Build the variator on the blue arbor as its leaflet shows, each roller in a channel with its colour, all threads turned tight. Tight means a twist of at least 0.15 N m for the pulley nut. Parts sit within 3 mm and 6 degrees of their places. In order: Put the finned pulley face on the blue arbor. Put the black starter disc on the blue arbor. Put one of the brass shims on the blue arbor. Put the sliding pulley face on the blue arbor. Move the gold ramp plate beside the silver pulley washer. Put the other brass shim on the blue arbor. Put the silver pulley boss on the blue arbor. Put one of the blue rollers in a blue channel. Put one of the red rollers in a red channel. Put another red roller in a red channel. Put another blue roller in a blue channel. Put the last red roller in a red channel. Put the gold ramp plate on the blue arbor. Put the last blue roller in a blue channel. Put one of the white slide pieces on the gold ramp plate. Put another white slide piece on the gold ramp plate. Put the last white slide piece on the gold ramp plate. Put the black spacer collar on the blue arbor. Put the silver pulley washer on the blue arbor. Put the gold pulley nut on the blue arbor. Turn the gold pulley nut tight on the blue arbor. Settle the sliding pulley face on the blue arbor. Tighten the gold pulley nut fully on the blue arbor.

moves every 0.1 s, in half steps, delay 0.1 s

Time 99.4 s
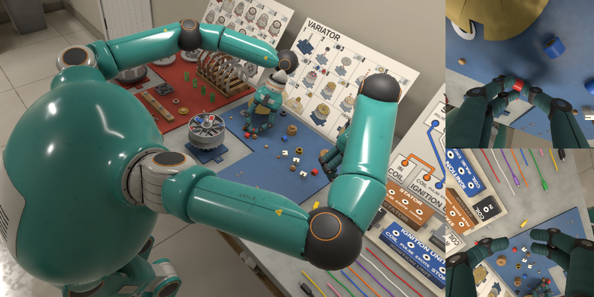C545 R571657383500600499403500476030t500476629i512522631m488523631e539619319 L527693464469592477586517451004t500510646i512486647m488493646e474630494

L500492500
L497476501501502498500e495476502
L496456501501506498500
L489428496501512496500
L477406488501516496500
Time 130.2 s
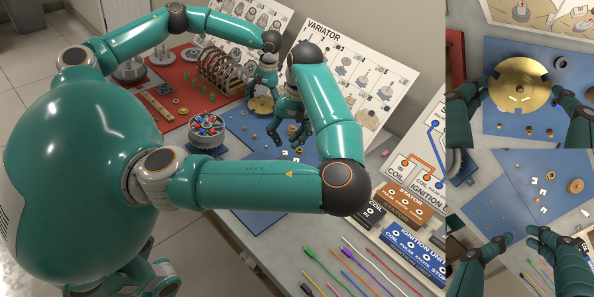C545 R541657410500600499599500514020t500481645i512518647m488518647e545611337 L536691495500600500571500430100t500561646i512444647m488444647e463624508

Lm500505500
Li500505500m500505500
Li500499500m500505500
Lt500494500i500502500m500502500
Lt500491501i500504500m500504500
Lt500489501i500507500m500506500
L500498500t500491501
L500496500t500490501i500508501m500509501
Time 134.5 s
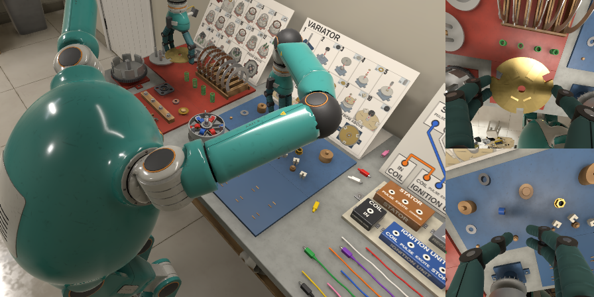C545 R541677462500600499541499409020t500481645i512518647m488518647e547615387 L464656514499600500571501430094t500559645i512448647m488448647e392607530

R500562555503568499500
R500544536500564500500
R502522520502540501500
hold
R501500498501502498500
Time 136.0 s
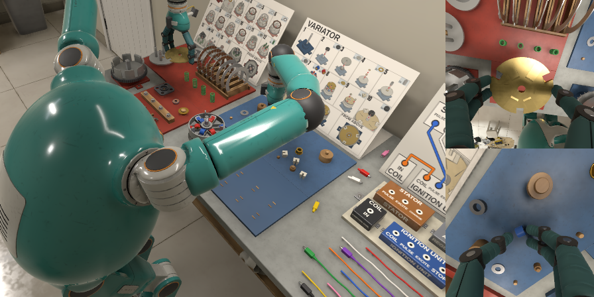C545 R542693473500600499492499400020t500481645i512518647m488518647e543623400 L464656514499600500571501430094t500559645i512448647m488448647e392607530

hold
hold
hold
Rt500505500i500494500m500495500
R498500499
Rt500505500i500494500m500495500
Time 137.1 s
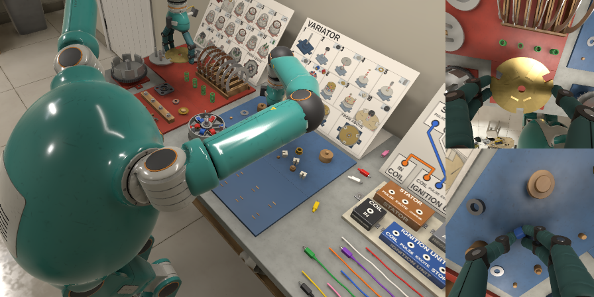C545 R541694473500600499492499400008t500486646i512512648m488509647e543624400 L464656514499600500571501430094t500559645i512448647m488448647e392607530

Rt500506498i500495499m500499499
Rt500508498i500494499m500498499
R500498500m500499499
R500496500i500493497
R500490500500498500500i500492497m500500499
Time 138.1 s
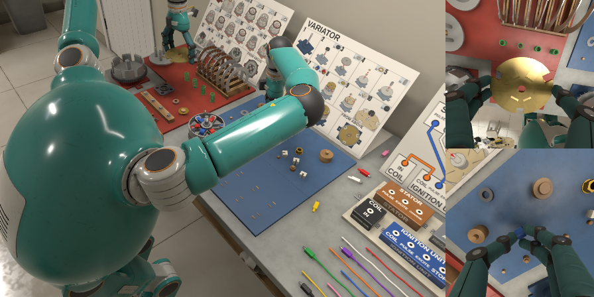C545 R540685472502600496520496402004t500488645i512513648m488505645e542620400 L464656514499600500571501430094t500559645i512448647m488448647e392607530

R452440473489416496500
R450444468489416496500
R445452464486414497500e490462492
R438458464486414497500
R435464461486416497500
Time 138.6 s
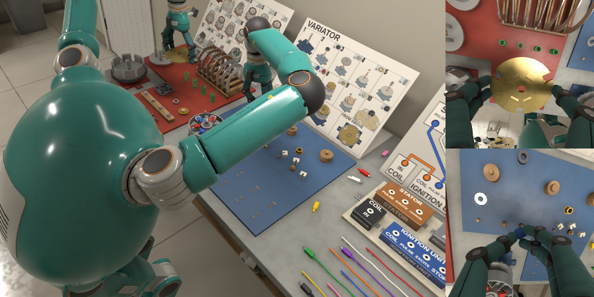C545 R526670464511599489583484447004t500488645i512513648m488505645e540611399 L464656514499600500571501430094t500559645i512448647m488448647e392607530

R434470458486416497500
R434476458488416498500
R432480458488416498500
R430482457486414497500e491482501
R430486457486414497500e488480504
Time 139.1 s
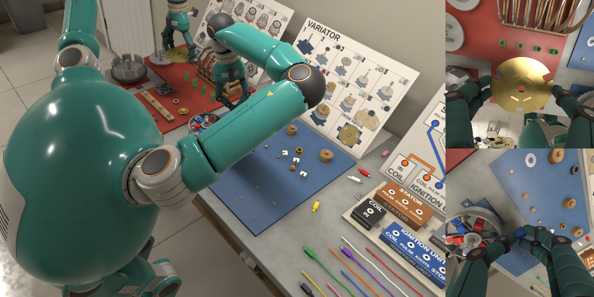C545 R508663453523597491595480524004t500488645i512513648m488505645e538605397 L464656514499600500571501430094t500559645i512448647m488448647e392608530

R439504462486416497500
R457530472486416497500
R476542483486416497500
R490540492488416498500e513526500
R499528497490436499500
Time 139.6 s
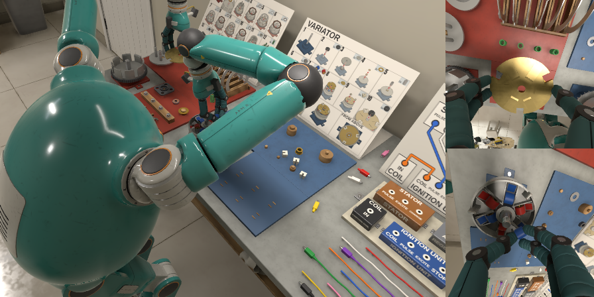C545 R497668445529596501547485587004t500488645i512513648m488505645e538606399 L464656514499600500571501430094t500559645i512448647m488448647e392607530

R500512500496468501500
R500502500
hold
hold
R500506500503510499500
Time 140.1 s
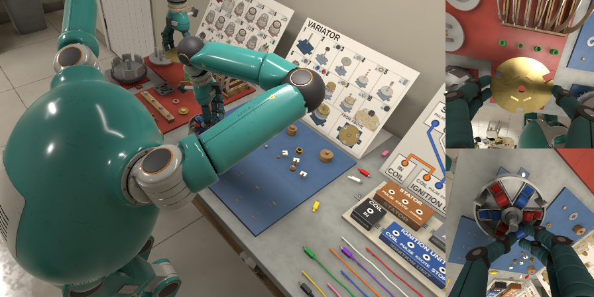C545 R496670445529596504527488596004t500488645i512513648m488505645e539609399 L464656514499600500571501430094t500559645i512448647m488448647e392607530

R503514499504516499500
R501514498504512499500
R500510500503506499500
R500506500
hold
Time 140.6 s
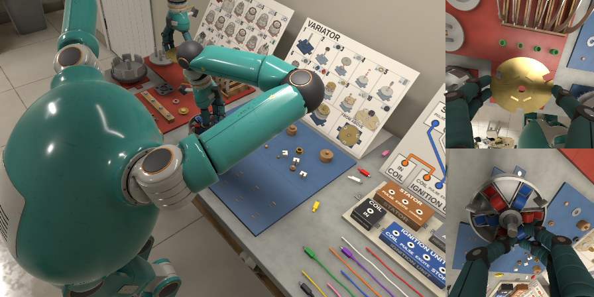C545 R497673445530595504535485592004t500488645i512513648m488505645e539610399 L464656514499600500571501430094t500559645i512448647m488448647e392607530

hold
hold
Rt500502499i500496498 L500498500500498500500
Rt500501500i500499500
Rt500498500i500501500m500502500
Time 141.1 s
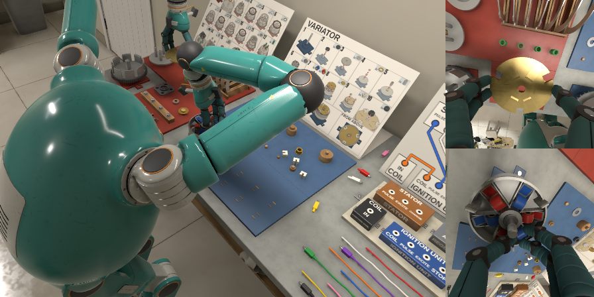C545 R497673445530595504535485593004t500488645i512513648m488505645e539610399 L464656514499600500572501430094t500559645i512448647m488448647e392607530

R500498500t500497500i500503500m500503500 L501498496
R498480499t500495500i500504499m500505500 L507498481500504500500
R501458498501500503500t500492500i500506499m500509501 L513498462500506500500
R508434494501504504500t500494500i500504499m500509501 L525500434500506500500
R522424484499508508500t500497500i500501499m500507501 L535500411500506500500e561476494
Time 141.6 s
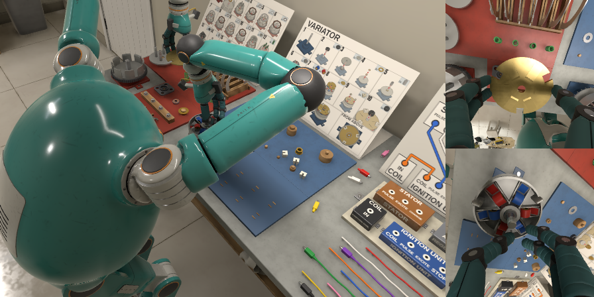C545 R497667445529596504535485592016t500482645i512518647m488512645e539608398 L466656508499600500570501428094t500559645i512448647m488448647e395606530

R552444461501508511500m500504501 L540502395500506500500e576470488
R580474439500510513500i500499500 L542504390500504500500e587470481
R592492428499512515500 L544504384500504500500e595472476
R595498427497512514500m500501500 L544504384500506500500e598472466
R595498427497510514500e517522371 L544504386499506497500e600474456
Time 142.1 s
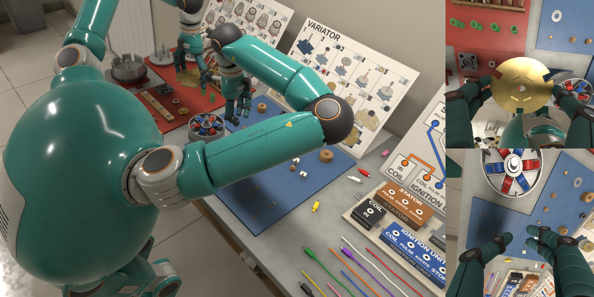C545 R514657431518598502545490589020t500480645i512518647m488517646e547607374 L477657479499600501566501425094t500559645i512448647m488448647e416599526

R594498429499510515500e504522377 L540508389498506499500e598478449
R589496433499512515500e494518390 L538516395498506499500e592484447
R581502437497512514500 L534526408498504499500e582494448
R563502452498512512500 L525528433499504497500t500489501i500507500m500508500
R543502468498510512500 L517526457499506497500
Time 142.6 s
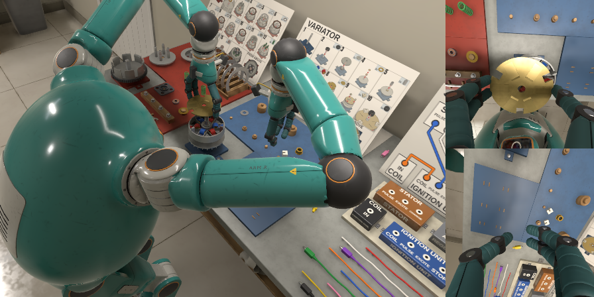C545 R537657413504600500555498583021t500480645i512518647m488518646e548613343 L487661452500600501562501422094t500559645i512448647m488448647e442594512

R520500486500506506500 L507516479
R506500496499502502500
R500500500 L500498500500500500500
hold
L500500500
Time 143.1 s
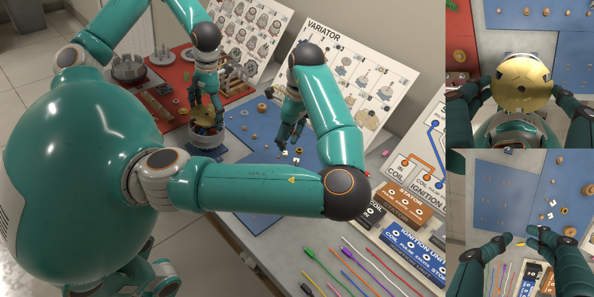C545 R541657410499600499558501581021t500480645i512518647m488518646e547615338 L489664447501600501560500420094t500559645i512448647m488448647e448595508

L499502502
L499506502500502500500
L500506500
L500506500
L500506500
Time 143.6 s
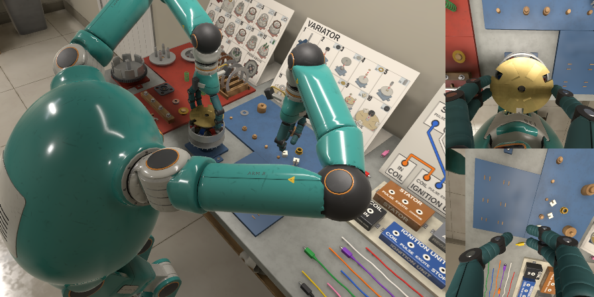C545 R541657410500600499558501581021t500480645i512518647m488518646e547615338 L489665448500600501560500420094t500559645i512448647m488448647e448595508

L500508500
hold
hold
hold
L501516498
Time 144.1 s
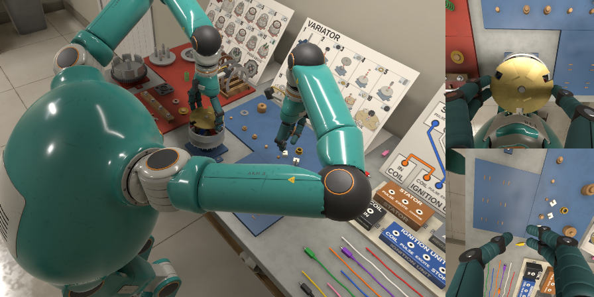C545 R541657410500600499558501581021t500480645i512518647m488518646e547615338 L489667448500600501560500420094t500559645i512448647m488448647e448596508

L501532498
L500526500
hold
L498500499498500499500
hold
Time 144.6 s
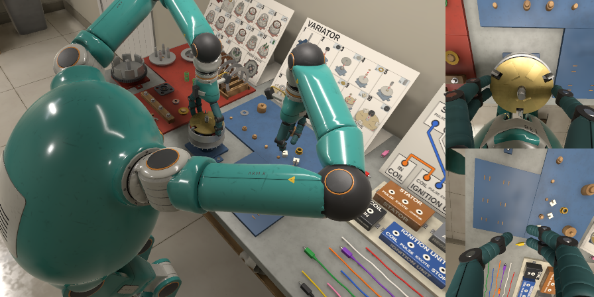C545 R541657410500600499558501581021t500480645i512518647m488518646e547615338 L489671447500600501560500420094t500559645i512448647m488448647e450598509

L500498500
R501500503t500499500i500501500m500502500 Lt500491501i500505500m500506500
R505506516500496500500 L500500500t500497500i500502500m500502500
R512516534500492500500 L500500500t500501500i500499500m500499500
R518532557500488500500 Lt500502500i500498500m500498500
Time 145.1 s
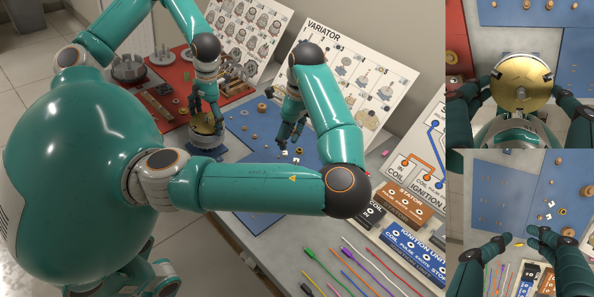C545 R542658412500600499557501582022t500480646i512519647m488519646e547615339 L489671447501600500560500420095t500560645i512448647m488448647e450599509

R525546574500488500500 L500496500t500503500i500497500m500497500
R528564579500488500500e518526570 L500478500t500504500i500496500m500496500
R526580572501488498500 L499456504t500505500i500491500m500491500
R520588558501488498500 L493436519500502500500t500503500
R515588543503488499500 L486430542499504502500t500501500e452476517
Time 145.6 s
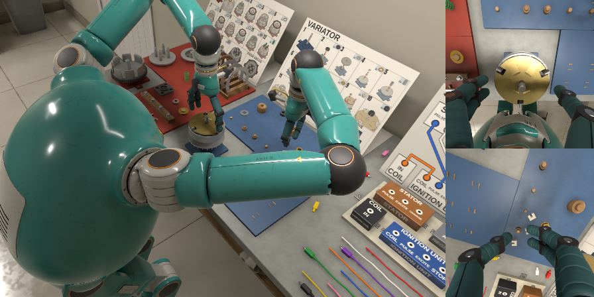C545 R548674431499600499547502588023t500479646i512519647m488520646e552621356 L488665448501600500559500420108t500565645i512441647m488441647e448597509

R511572529503488499500 L476452576t500499501
R506550519501490498500 L465478607500504500500
R502526511501494498500 L459494624502504501500t500499500
L459498625502504501500e398526551
R501500498 L458498621502504501500e397526541
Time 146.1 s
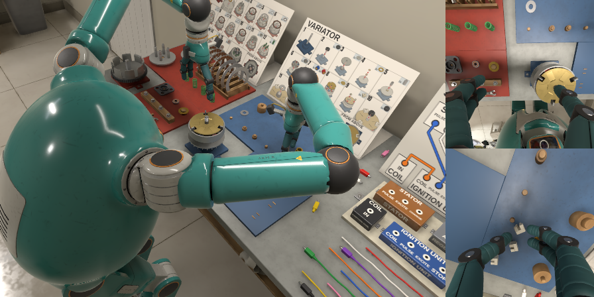C545 R550689437500600499539501592023t500479646i512519647m488520646e554630363 L480656473500600500557500418110t500565646i512437647m488437647e428597521

L459498619502504501500e402528532
L463498614502504501500e414528523
L466498605499504502500e430524514
L474500580501504503500e449518508
L484502554502504501500e467510503
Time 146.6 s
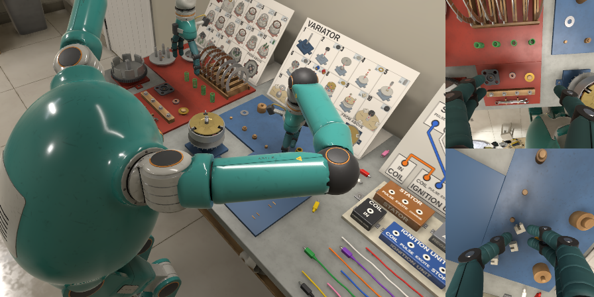C545 R550689437500600499539501592023t500479646i512519647m488520646e554630363 L470656503500600499553500416110t500564645i512437647m488437647e403605529

L491502526
hold
hold
hold
hold
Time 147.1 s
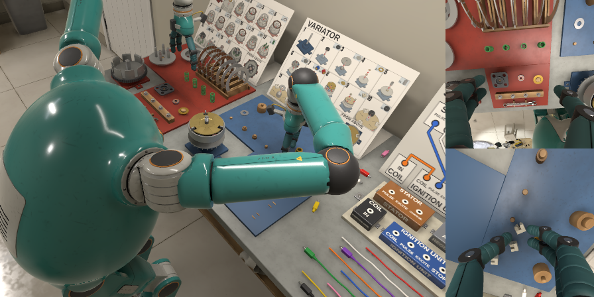C545 R550689436500600499539501592023t500479646i512519647m488520646e554630363 L468656508500600500552500415110t500564645i512437647m488437647e398606530

hold
R498508499
R498516499
R498522499
R499520502
R500516500
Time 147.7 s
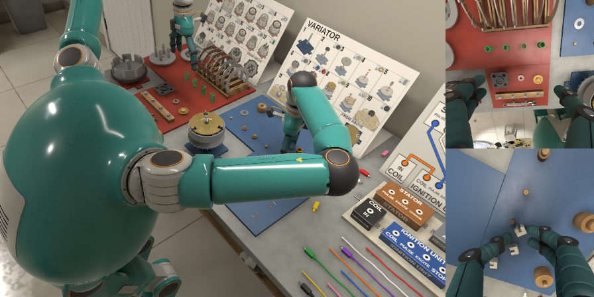C545 R550691436500600499539501592023t500479646i512519647m488520646e554631363 L468656508500600500552501415110t500564645i512437647m488437647e398606530

R500510500
R500506500
R500502500
hold
hold
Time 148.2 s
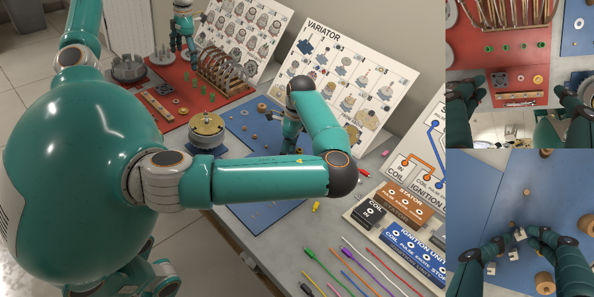C545 R550694436500600499539501592023t500479646i512519647m488520646e554632363 L468656508500600500552501415110t500564645i512437647m488437647e398606530

Rt500505500i500495500m500495500
hold
Rt500505500i500495500
Rt500505500i500494500m500495500
Rt500502500i500498500m500495500
Rt500502499i500498499m500499500
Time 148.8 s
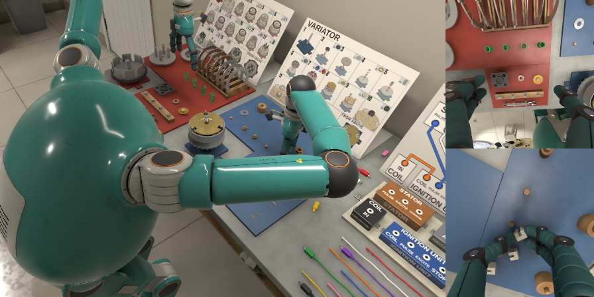C545 R550694436500600499539501592013t500485646i512514647m488514647e554632363 L468656508500600500552501415110t500564645i512437647m488437647e398606530

Rt500505498i500495498m500499499
Rt500507497i500494497m500498498
R500498500t500506498
R500496500t500506498i500492497m500498499
R500486500499498502500
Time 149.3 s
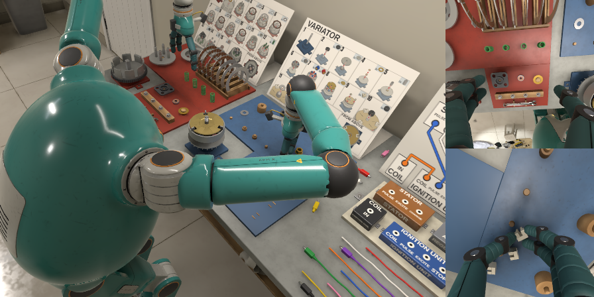C545 R550694436500600499539501592009t500486645i512515647m488511645e554632363 L468656508500600500552501415110t500564645i512437647m488437647e398606530

R498470499499494502500
R483452500500490500500
R457434502500482500500
R429424503500478500500e494460511
R412424504500478500500e492454516
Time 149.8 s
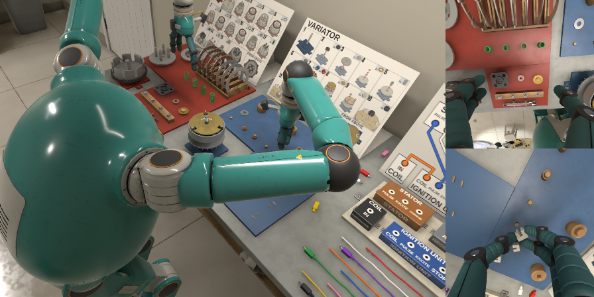C545 R544681437500600499530501595009t500487645i512515647m488510645e553628363 L468656508500600500552501415110t500564645i512437647m488437647e398606530

R399432503500478500500
R391444503499476502500
R387456503499476502500
R383466502499478502500
R380472503499478502500e480472563
